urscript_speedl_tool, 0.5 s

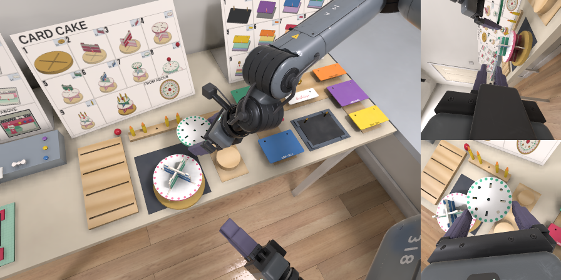R 10 533 323, -48 84 26, 47 0 88, 90. L 63 526 91, -72 1 70, 0 100 -1, 20. Base. Camera 646, 4 86 50, 100 -5 0

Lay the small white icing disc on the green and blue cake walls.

speedl(in_tool([-0.001, -0.174, -0.026, 0.32, -0.01, -0.50]), a=5) # right
rq_move(66) # right
speedl(in_tool([0.000, 0.000, 0.000, 0.00, 0.00, 0.00]), a=5) # left
rq_move(201) # left
set_base([0.000, 0.000, 0.000])
